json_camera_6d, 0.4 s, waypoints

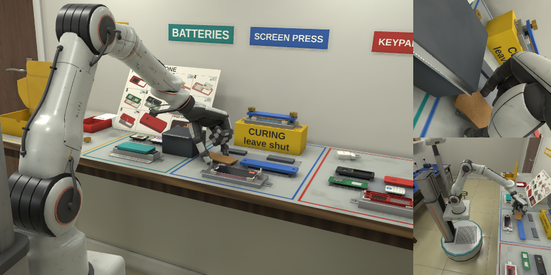R 35 60 1336, 35 94 0, 62 -23 75, 44, tips 22 22 177, 21 111 178, 9 62 106, -14 57 94, -31 55 85. Base. Camera 463, 2 -96 -29
{"arm": {"position": [0.035, 0.060, 1.336], "rotation": [-0.706, 0.259, 0.659, 0.618, -0.230, 0.752], "gripper": 0.044, "thumb": [0.022, 0.022, 0.177], "index": [0.021, 0.111, 0.178], "middle": [0.009, 0.062, 0.106], "ring": [-0.014, 0.057, 0.094], "little": [-0.031, 0.055, 0.085]}, "base": [0.000, 0.000, 0.000]}

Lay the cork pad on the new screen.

{"arm": {"position": [0.035, 0.059, 1.336], "rotation": [-0.707, 0.259, 0.659, 0.617, -0.230, 0.752], "gripper": 0.034, "thumb": [0.022, 0.029, 0.177], "index": [0.021, 0.105, 0.178], "middle": [0.009, 0.062, 0.105], "ring": [-0.015, 0.057, 0.094], "little": [-0.030, 0.055, 0.084]}, "base": [0.000, 0.000, 0.000]}
